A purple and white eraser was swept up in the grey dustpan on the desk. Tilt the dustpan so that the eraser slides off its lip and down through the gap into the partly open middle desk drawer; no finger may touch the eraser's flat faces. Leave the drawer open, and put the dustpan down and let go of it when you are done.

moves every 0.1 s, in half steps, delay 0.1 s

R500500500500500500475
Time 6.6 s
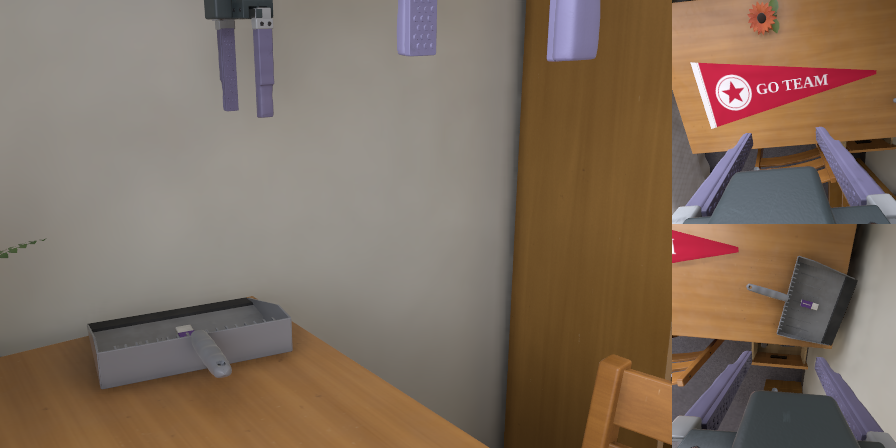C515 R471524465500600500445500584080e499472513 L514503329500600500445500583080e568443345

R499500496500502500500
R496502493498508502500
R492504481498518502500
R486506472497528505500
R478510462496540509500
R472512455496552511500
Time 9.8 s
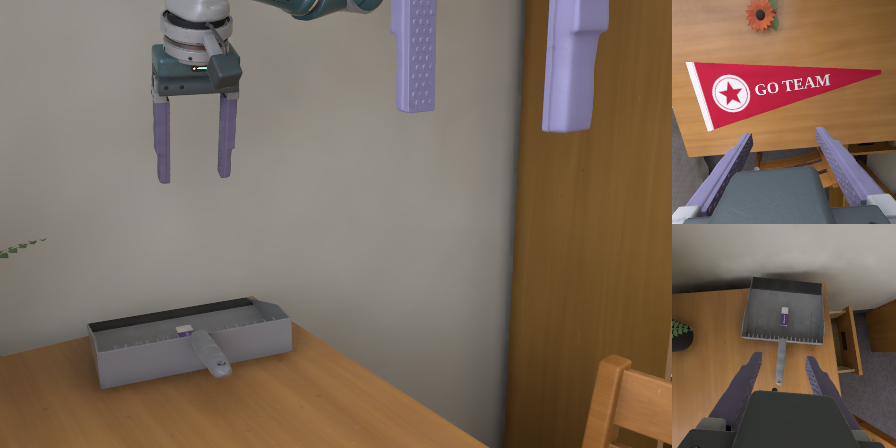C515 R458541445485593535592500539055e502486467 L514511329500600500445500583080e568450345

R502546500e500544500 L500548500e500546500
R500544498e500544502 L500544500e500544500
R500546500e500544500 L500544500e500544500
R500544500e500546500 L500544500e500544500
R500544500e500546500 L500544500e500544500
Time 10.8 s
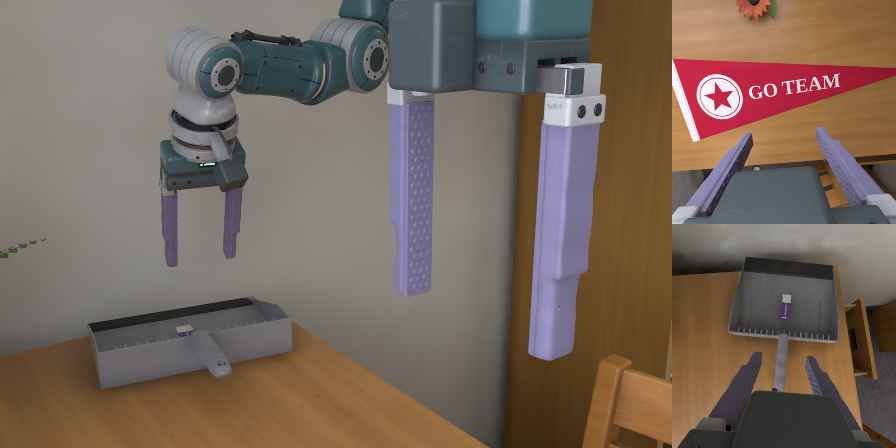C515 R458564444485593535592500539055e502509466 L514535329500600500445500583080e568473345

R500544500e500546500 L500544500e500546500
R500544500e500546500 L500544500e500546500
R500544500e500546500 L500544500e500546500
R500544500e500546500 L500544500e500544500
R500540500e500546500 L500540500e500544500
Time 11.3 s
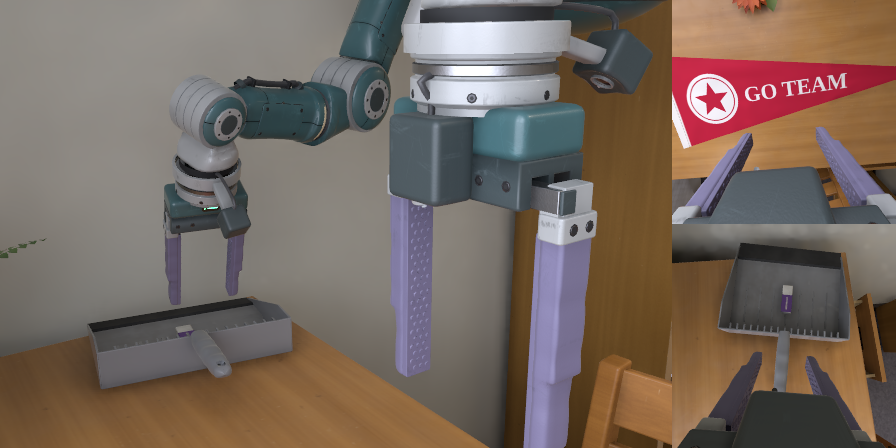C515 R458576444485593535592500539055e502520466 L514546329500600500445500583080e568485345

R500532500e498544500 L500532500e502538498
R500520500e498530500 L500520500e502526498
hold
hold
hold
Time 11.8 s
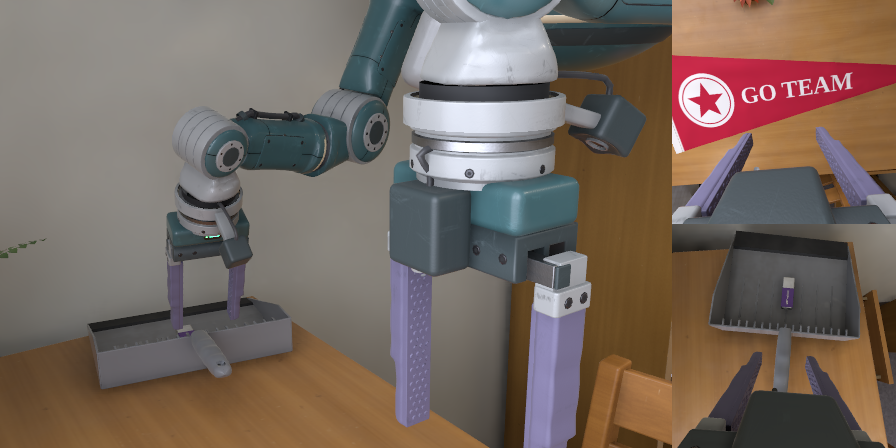C515 R458582444485593535592500539055e502529467 L514553329500600500445500583080e568493344

hold
hold
R498508502
R497518507
R494532511
R493546516
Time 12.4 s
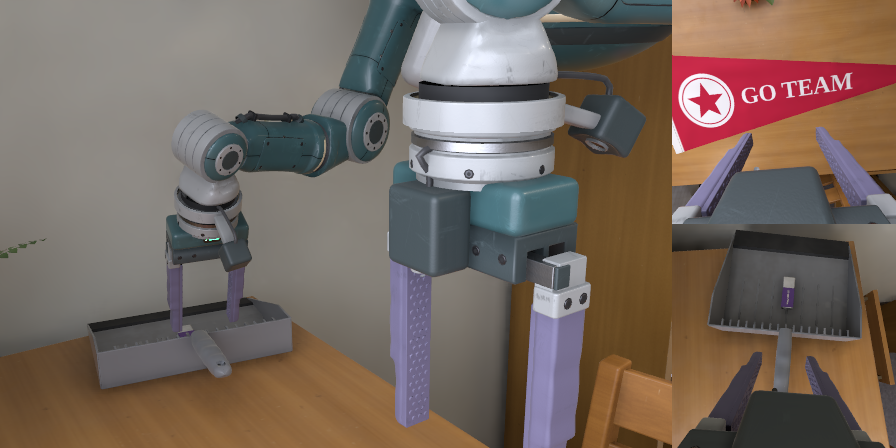C515 R458584445485593535592500539055e502529467 L514553329500600500445500583080e568493345

R492554520
R490558522
R488550523
R488542523
R490528521
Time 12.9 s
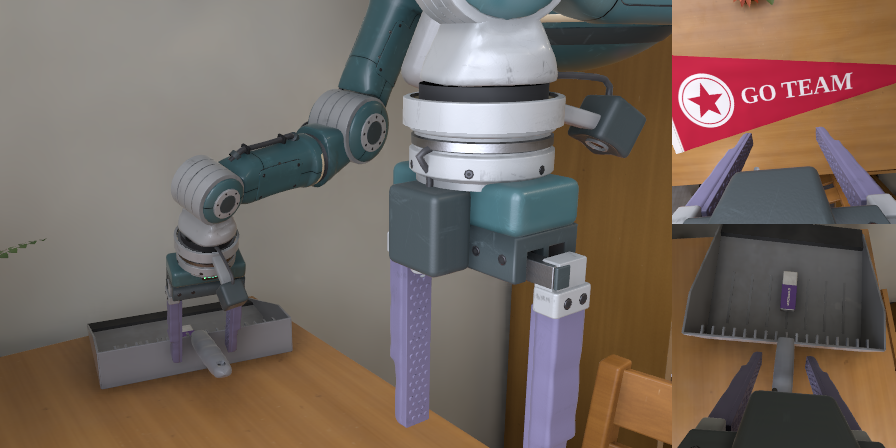C515 R456596450486593535592500539055e502529468 L514553329500600500445500583080e568493345

R494518518
hold
hold
hold
R498500500500500500460
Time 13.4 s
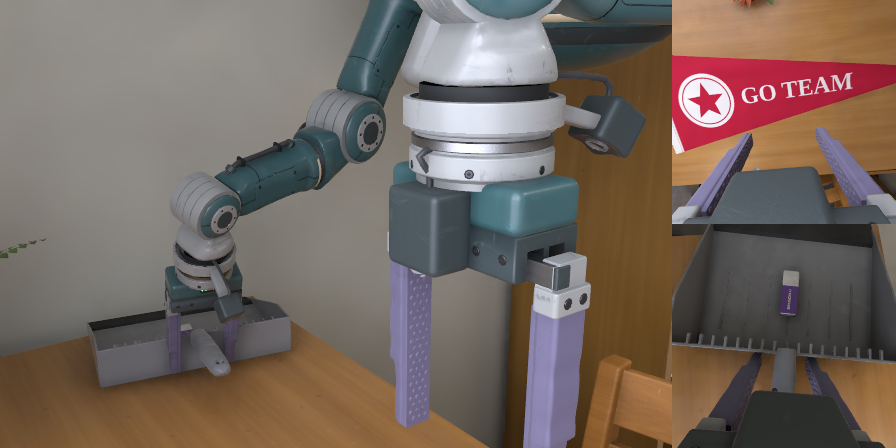C515 R455600453486593535592500539055e501529470 L514553329500600500445500583080e568493345

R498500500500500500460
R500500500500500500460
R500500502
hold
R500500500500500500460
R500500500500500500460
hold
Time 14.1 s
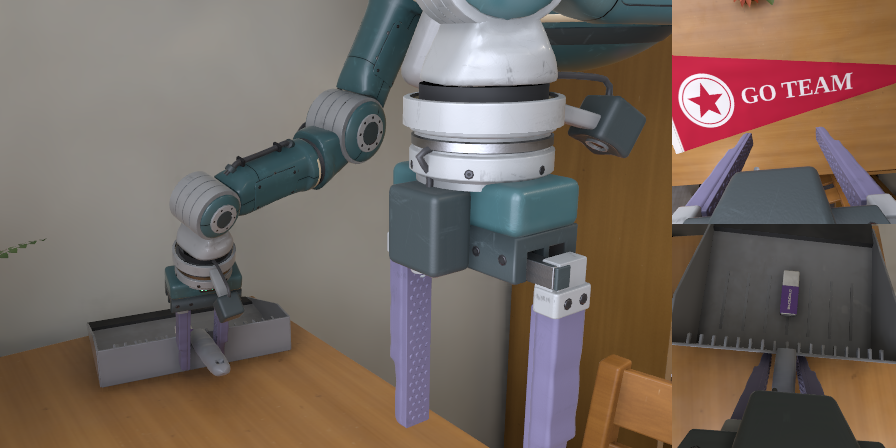C515 R454600453486593534592500539031e501529470 L514553329500600500445500583080e568493345

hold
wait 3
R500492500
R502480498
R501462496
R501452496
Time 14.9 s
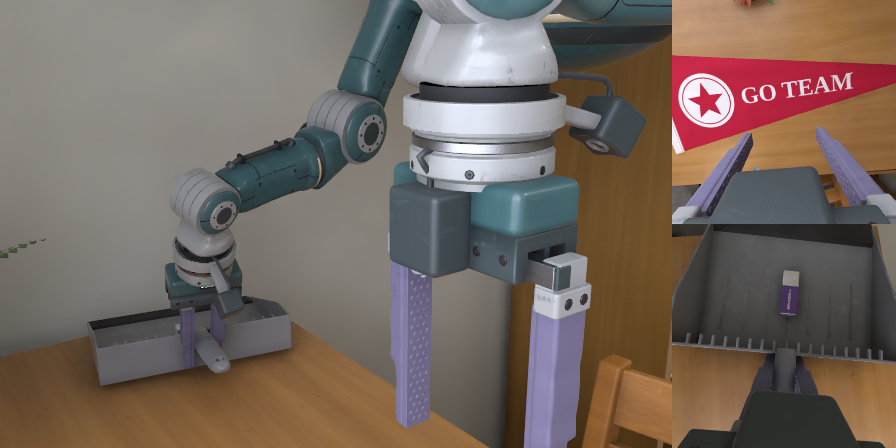C515 R455599453486593534592500539022e502529471 L514553329500600500445500583080e568493345

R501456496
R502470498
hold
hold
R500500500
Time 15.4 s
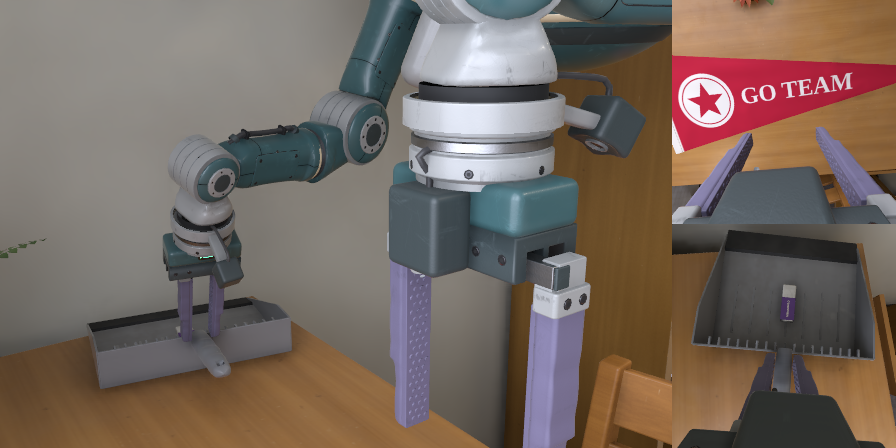C515 R455590452486593534592500539022e502530471 L514553329500600500445500583080e568493345

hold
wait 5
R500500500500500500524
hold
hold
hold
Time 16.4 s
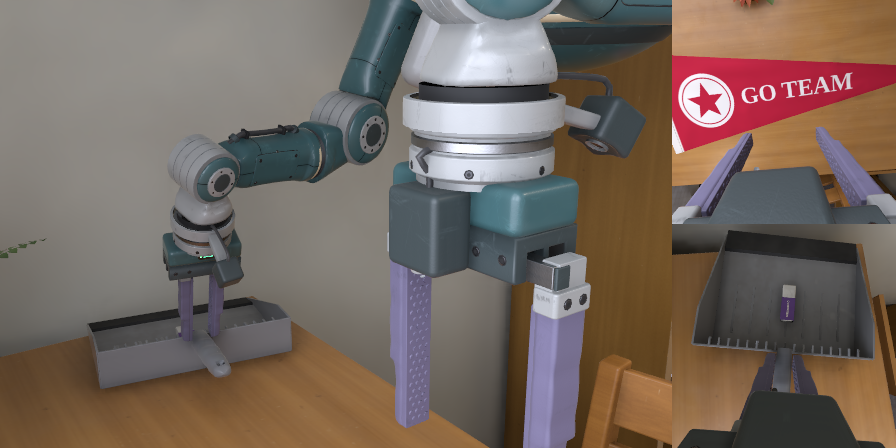C515 R455590452486593534592500539021e502530471 L514553329500600500445500583080e568493345

hold
hold
hold
hold
R500504498500500500510
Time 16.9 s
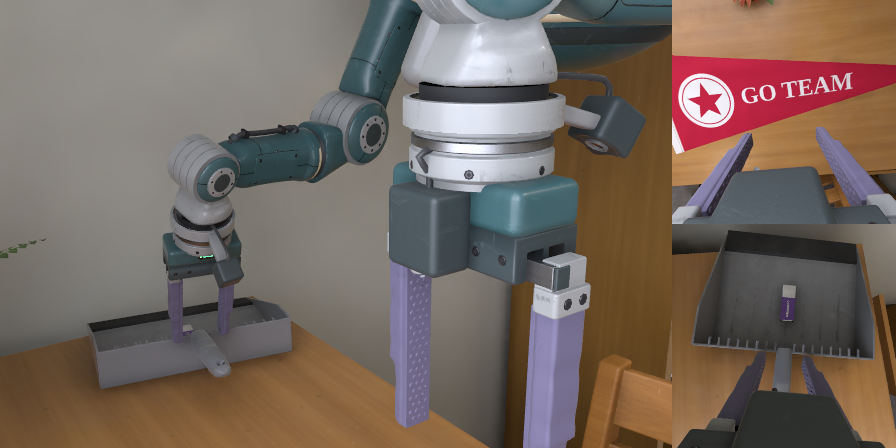C515 R455590452486593534592500539045e502530471 L514553329500600500445500583080e568493345

R501514496
R501526496
R500540498
R496546503500502500500
R495536507
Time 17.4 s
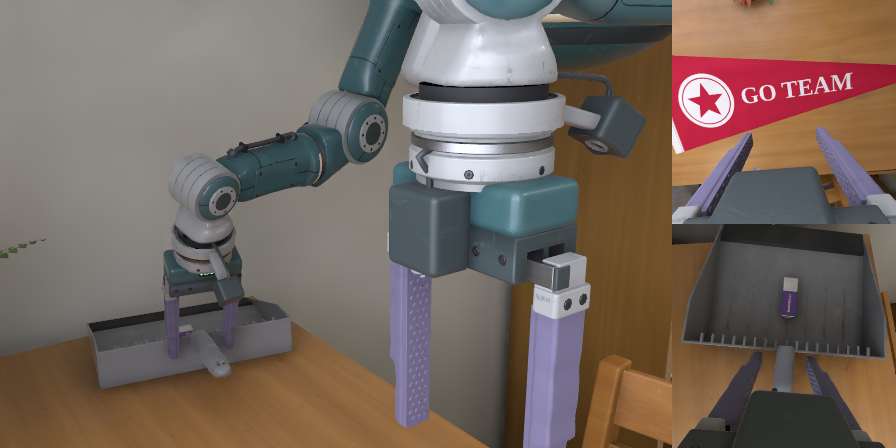C515 R455596452486593535592500539055e502529470 L514553329500600500445500583080e568493345

R494520511
hold
hold
hold
R500500500500500502460
R500500500500500502460
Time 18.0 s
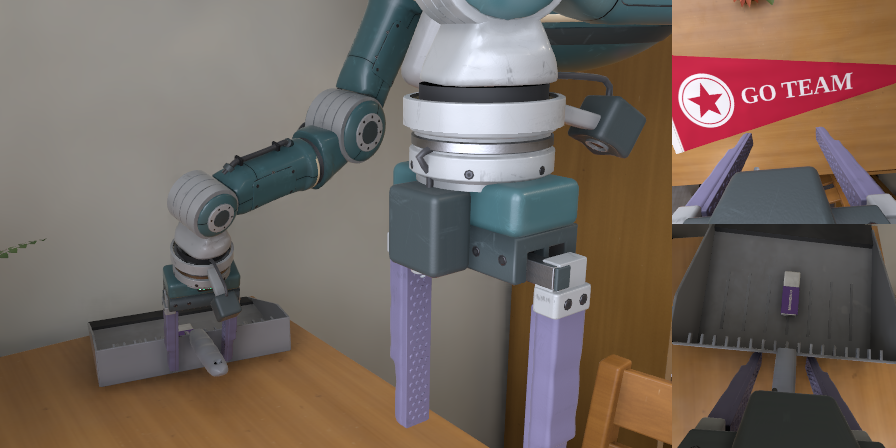C515 R454600453486593535592500538055e501529469 L514553329500600500445500583080e568493345

R500500500500500500460
hold
R498500500500500500460
R500500500500500500460
R500500500500500500466
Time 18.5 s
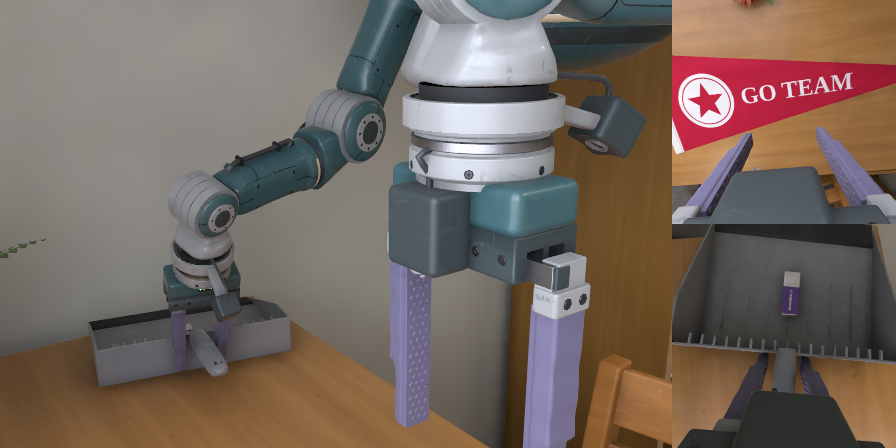C515 R454600453486593535592500538034e501529469 L514553329500600500445500583080e568493345

hold
hold
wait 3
R500492500
R502482498
R502464498
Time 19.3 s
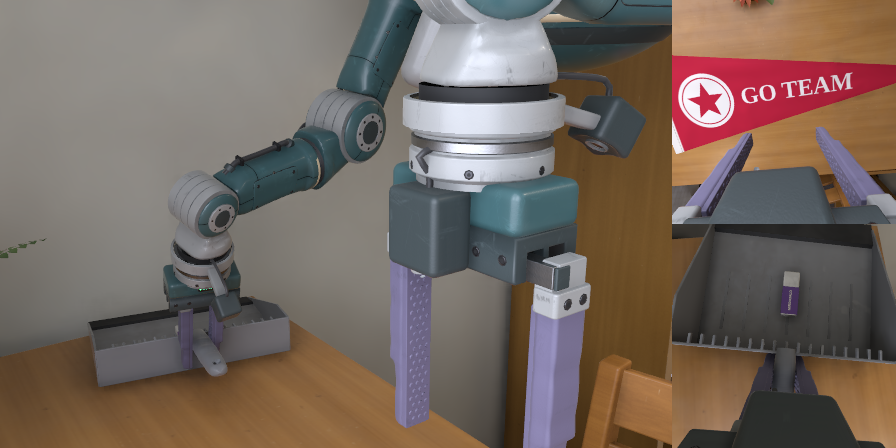C515 R454600453486593534592500538022e501529470 L514553329500600500445500583080e568493345

R501452496
R499454496
R500466498e495498505
hold
R500494500
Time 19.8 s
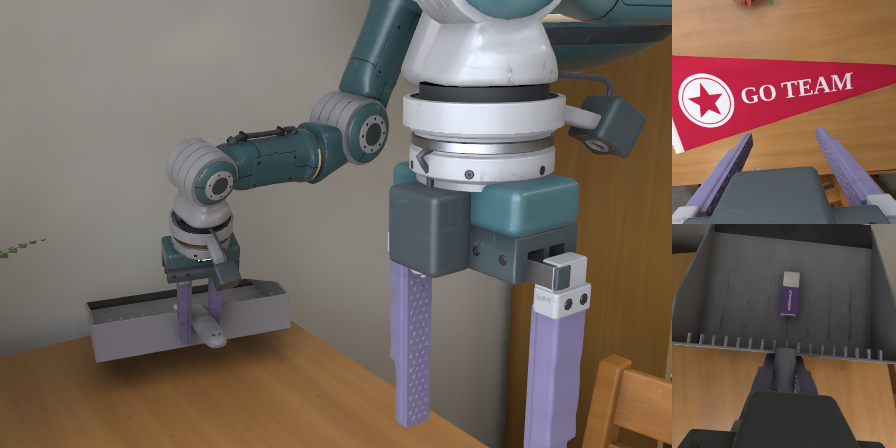C515 R455591452486593534593500538022e502530471 L514553329500600500445500583080e568493345

hold
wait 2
R507498503502496502500
R516496509502492502500
R532496518502484502500
R548496525502478500500 L500500500
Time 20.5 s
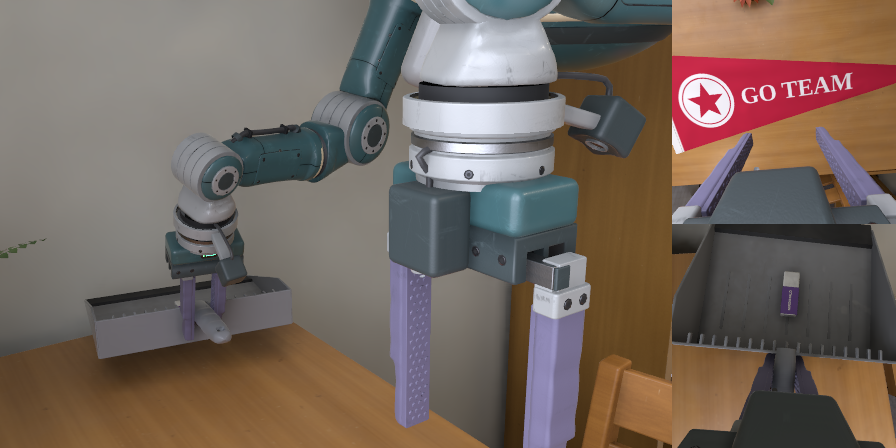C515 R455590452485593534592500540022e503530473 L514553329500600500445500583080e568492345

R566496531504470499500
R579496536504464501500
R586496541502460502500
R589496543502460500500e561496594
R589496543502460500500e552486593
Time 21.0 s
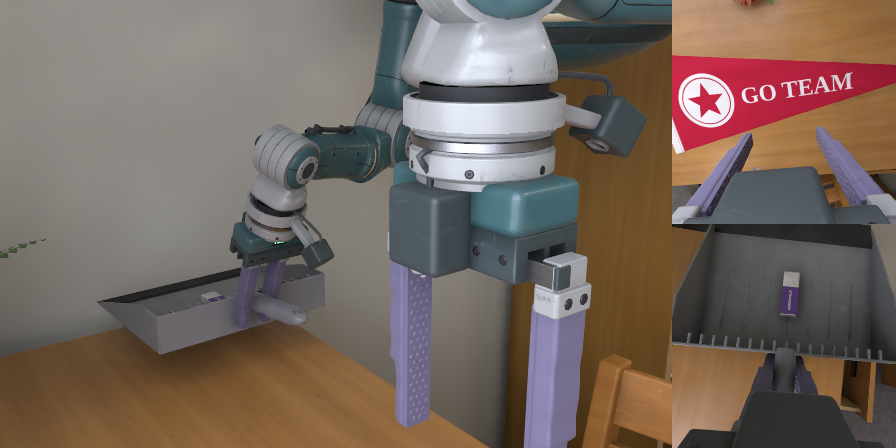C515 R472589460475592529577501564022e517535489 L514553329500600500445500583080e568492345

R590494540504460499500
R590494540502460500500
R590496540502460500500
R587498543502460502500
R587498545502460502500
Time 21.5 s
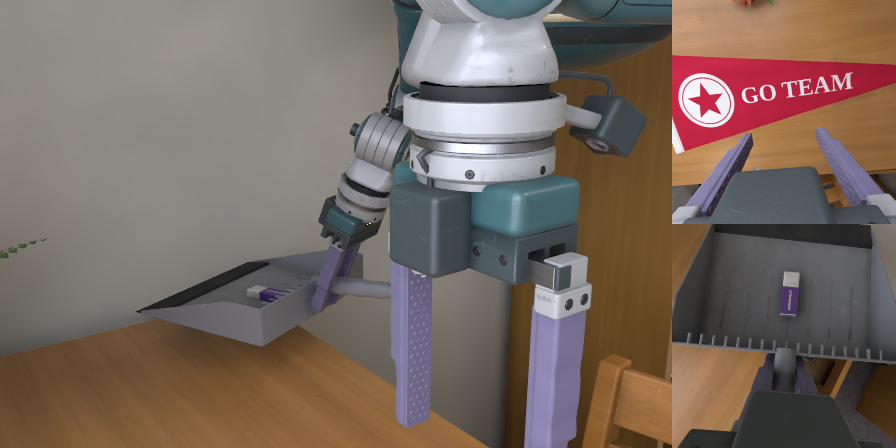C515 R495588470467592519550500587022e530528512 L514553329500600500445500583080e568493345

R588498547502460500500e512438575
R586498549502460500500e502438567
R583500552502460500500
R581502553502460500500
R581504556502460500500e488450539
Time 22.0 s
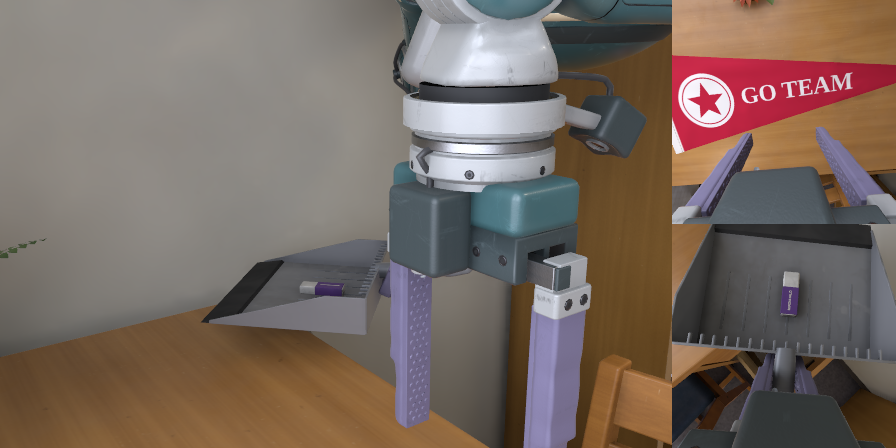C515 R514588480462592508520500598022e533514530 L514553329500600500445500583080e568492345

R581504556500460502500e478462529
R579504557500460502500e475474519
R579502557502460500500e484482512
R579504557502460500500e491490506
R579506557502460500500e503496504
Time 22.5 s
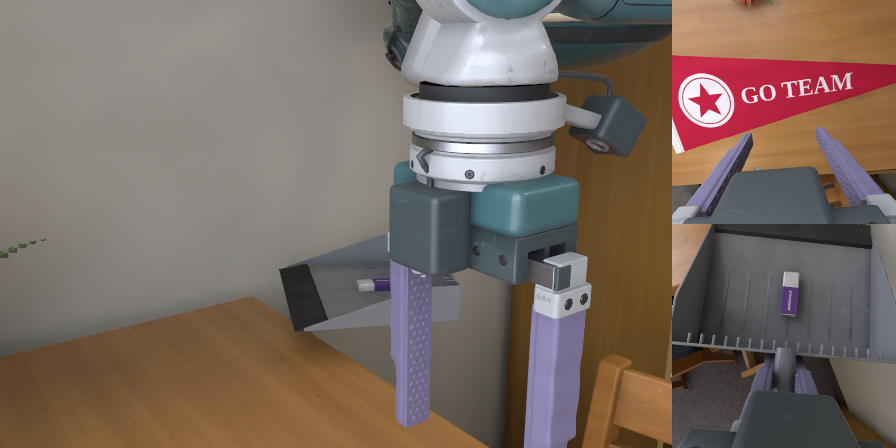C515 R535589494462592494484500599022e529505536 L514553329500600500445500583080e568492345

R579514555502462498500
R576526551503466495500
R567548547506470489500
R555566537511478483500
R538578527512486481500
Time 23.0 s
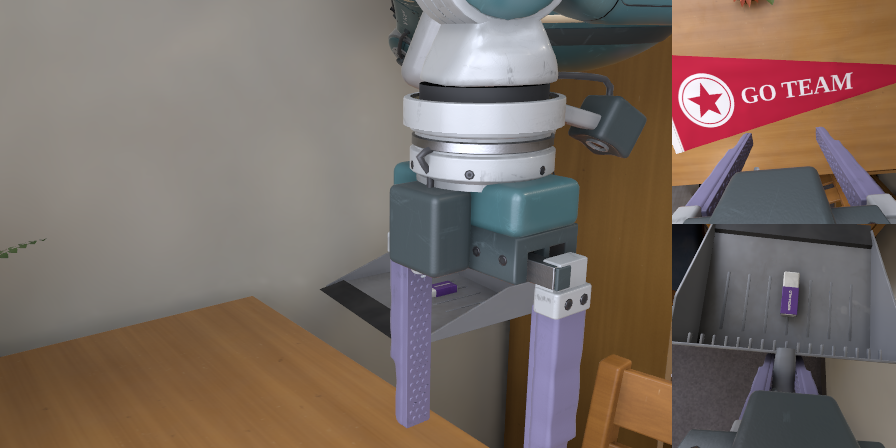C515 R556594509470594483451500587022e532505536 L514553329500600500445500583080e568493345

R526582517512494481500
R514582509512498481500
R509580506512500481500
R509574504511500483500
R507566505511500485500
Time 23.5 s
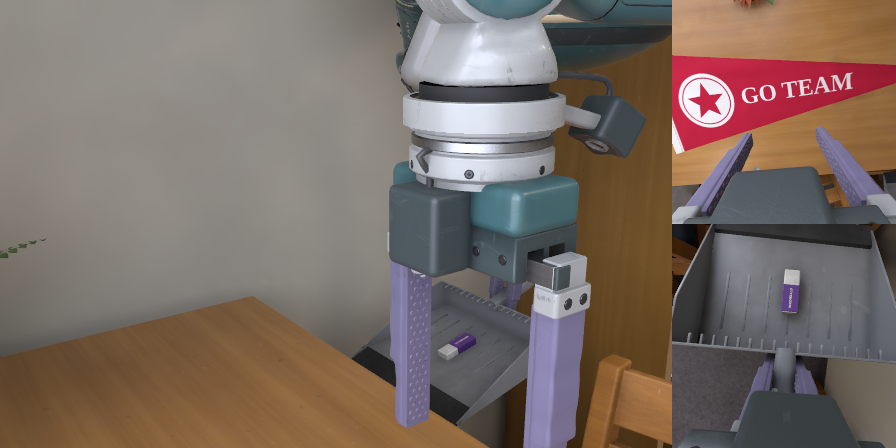C515 R563615513489599493445500583022e534514529 L514553329500600500445500583080e568493345

R507548503508502490500
R502530502505502495500
R502512502
R500502502500500500500
hold
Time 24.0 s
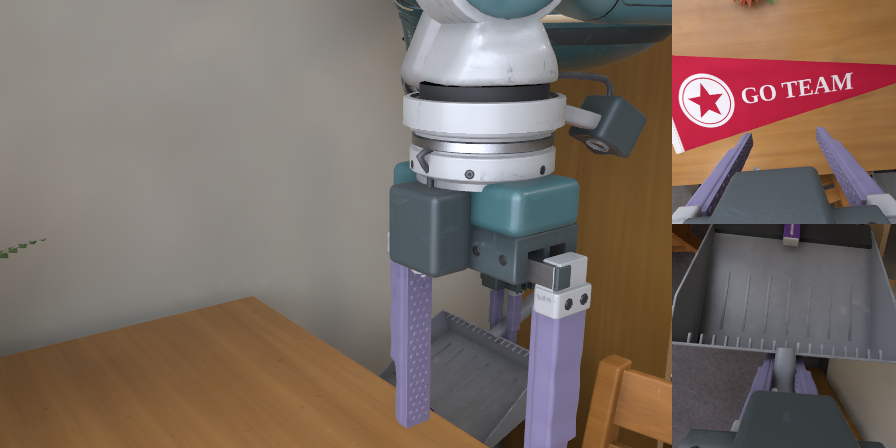C515 R564626514498600500445499584022e535520523 L514553329500600500445500583080e568493345

R498498500498500500500
hold
R498498500498500502500
R500498498498500502500
hold
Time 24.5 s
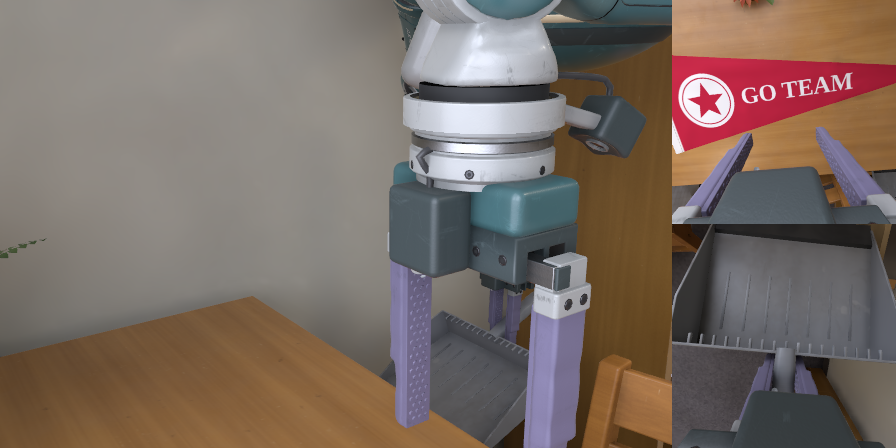C515 R564626514498600499445500584022e535520523 L514553329500600500445500583080e568493345

hold
R498490498498500502500
R496478499497500505500
R493458497494500509500
R489438494490498512500
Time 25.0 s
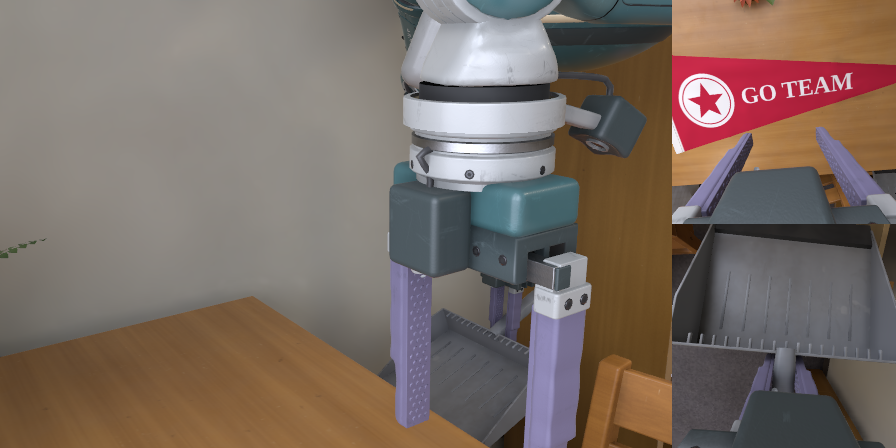C515 R564624514497600498445500584022e535519524 L514553329500600500445500583080e568493345

R486416491489500517500
R481402488488500519500
R474392483486500521500
R462394477484498522500
R442408469486498519500
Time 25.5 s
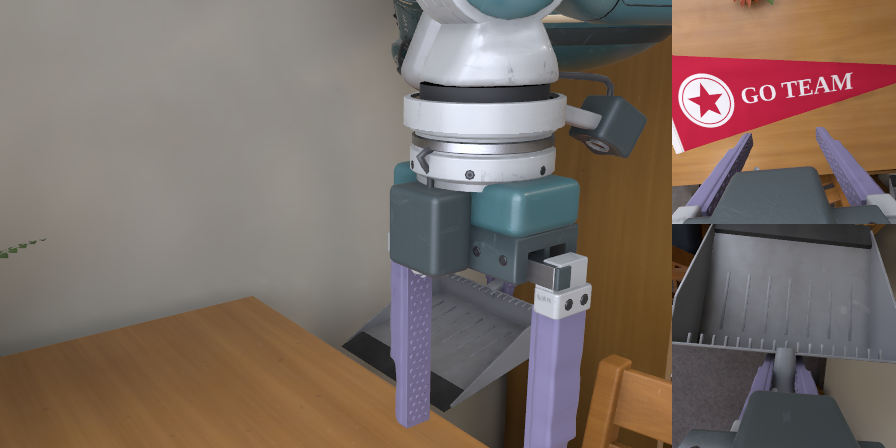C515 R560604511483598489445500584022e532508534 L514553329500600500445500583080e568493345

R424426461489500517500e449468519
R409452454492500512500
R399474450496500509500
R397492448
R397498448497500505500
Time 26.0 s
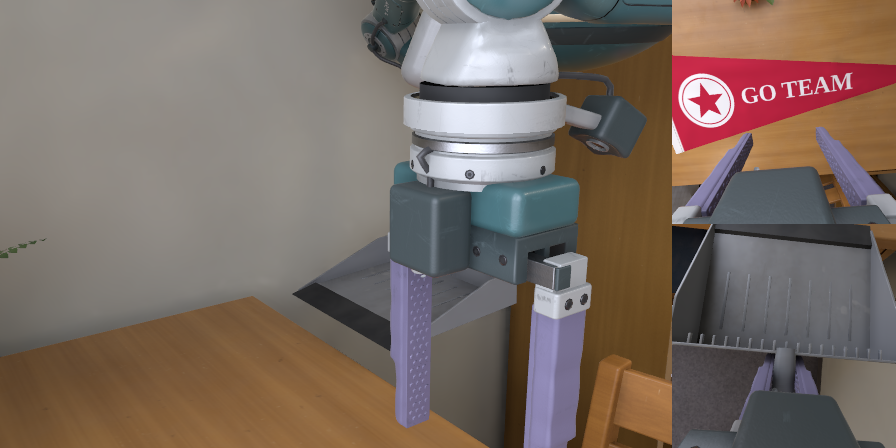C515 R541588502473595482445500583022e520500539 L514553329500600500445500583080e568493345

R397502448
R395502449
R395502449497500505500
R397500448
R397500448
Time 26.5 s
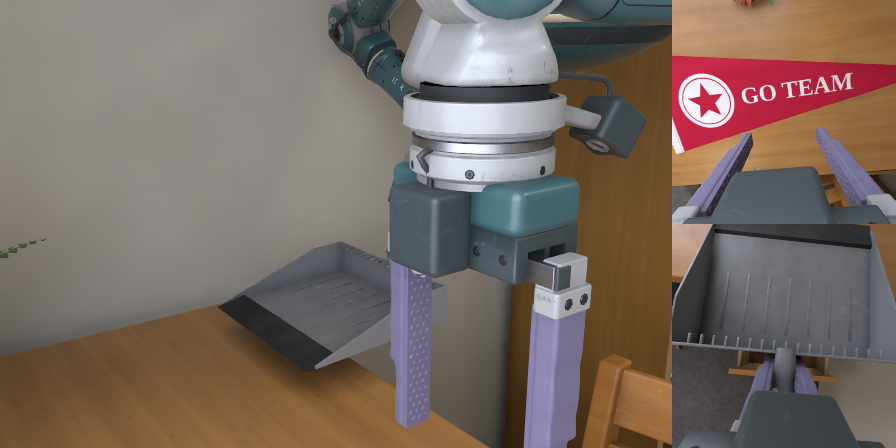C515 R516589489472594481445500583022e507499536 L514553329500600500445500583080e568493345

R395500449
R396502450497500505500
R397502450
R395502449
R395502449
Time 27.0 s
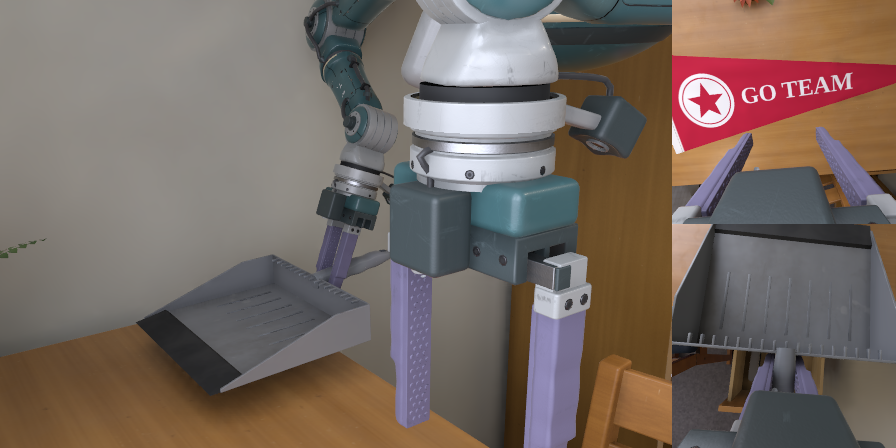C515 R490590477471594481444500583022e498500532 L514553329500600500445500583080e568493345

R404508451e473524467
R415516457
R438532470497500505500
R461544482
R482542494
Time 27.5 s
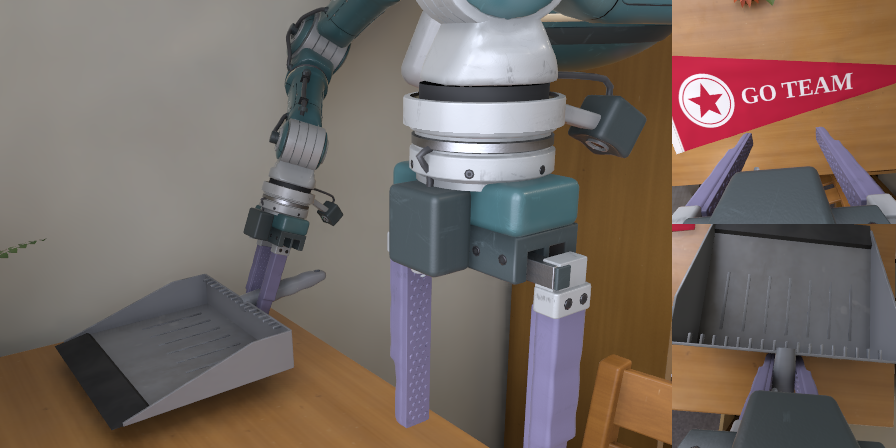C515 R468593466470593480444500583022e492507524 L514553329500600500445500583080e568492345

R493530497
R498514500
hold
hold
R500504502502500498533
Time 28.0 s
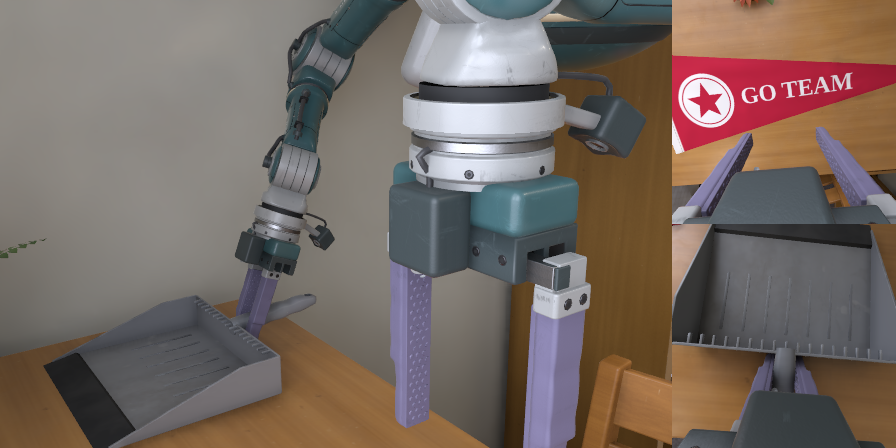C515 R466600465469593479444500583022e493511521 L514553329500600500445500583080e568492345

hold
hold
hold
R500502500
hold
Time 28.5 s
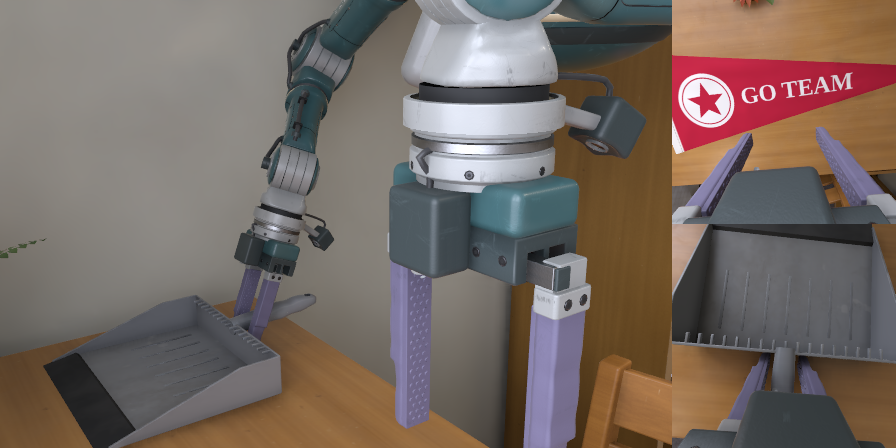C515 R466600465470593480444500583039e493511521 L514553329500600500445500583080e568493345

hold
hold
R500498500
R502490502502500498500
R505480503503502495500
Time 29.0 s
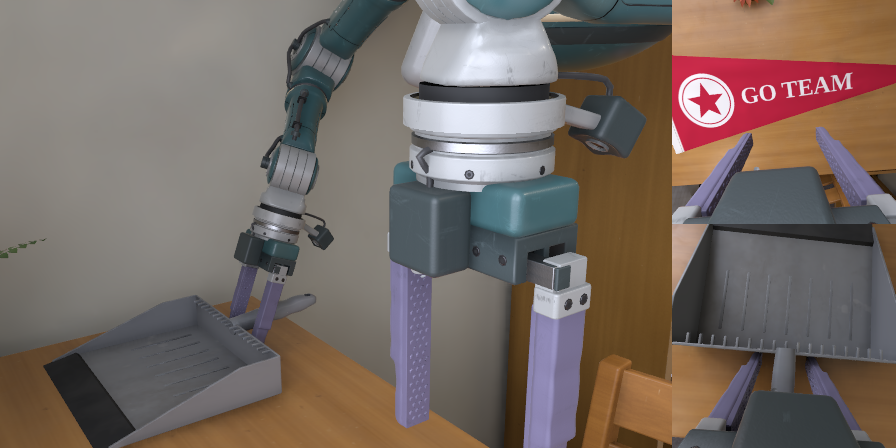C515 R466600465470593480444500583055e493511521 L514553329500600500445500583080e568493345

R508460507506502491500
R514440507509500486500
R519416512512500481500
R524404515514500479500
R524410515514500479500
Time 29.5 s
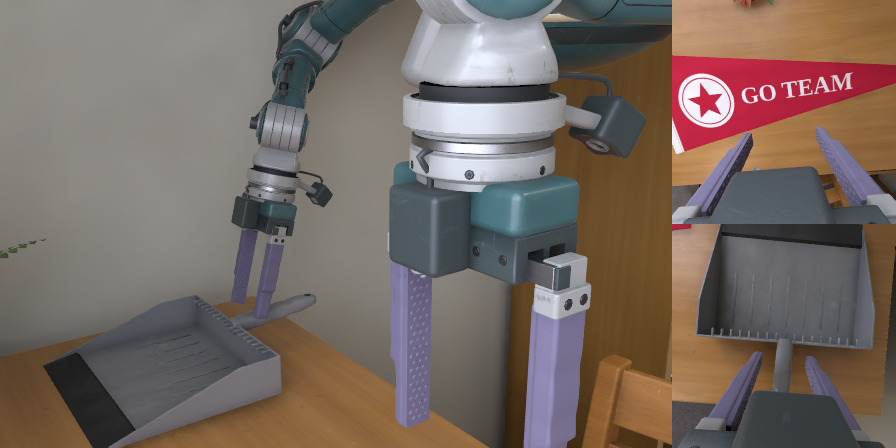C515 R469586467480597487445500584055e489504523 L514553329500600500445500583080e568492345

R519424512512500481500
R514446507509500486500
R509464506506500491500
R505484503
hold
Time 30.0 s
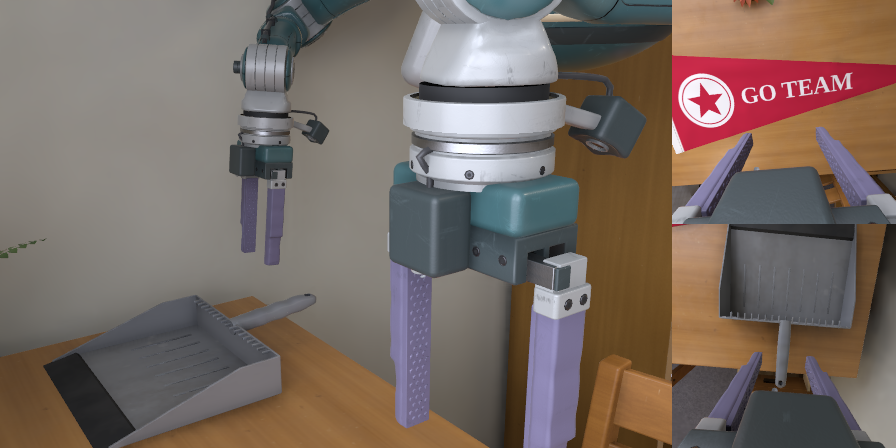C515 R472571469491599495445500584055e485495525 L514553329500600500445500583080e568493345

hold
hold
hold
hold
hold
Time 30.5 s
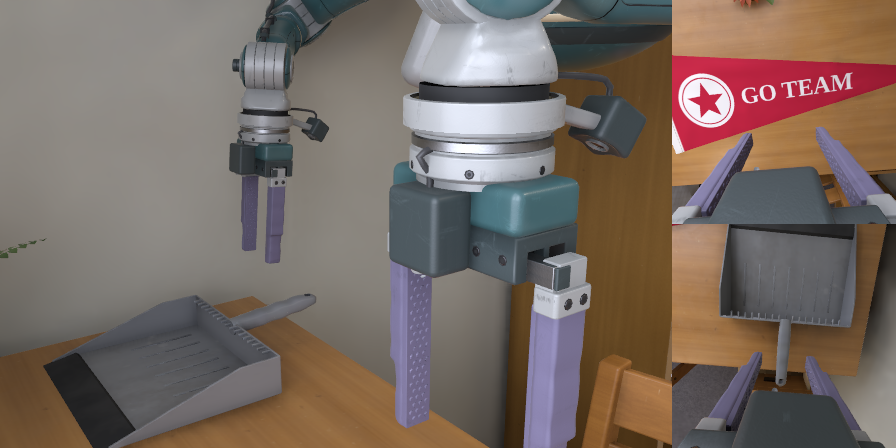C515 R473571469492600495445500584055e485495525 L514553329500600500445500583080e568492345

hold
hold
hold
hold
hold
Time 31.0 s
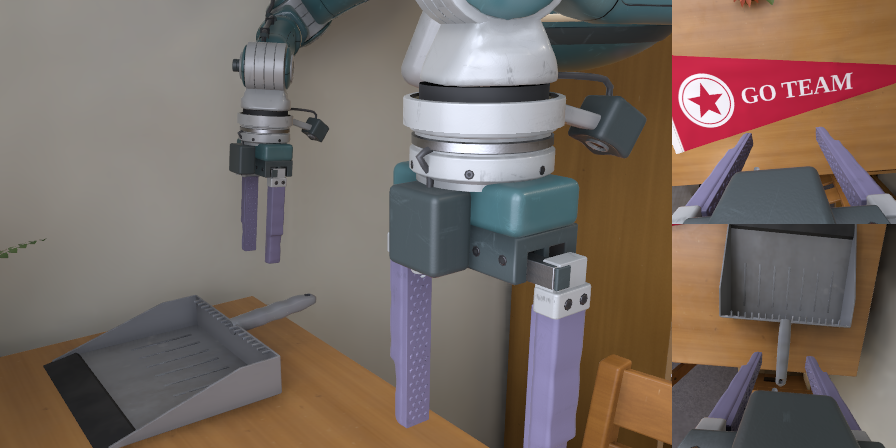C515 R473571469492600495445500584055e485495525 L514553329500600500445500583080e568492345

done
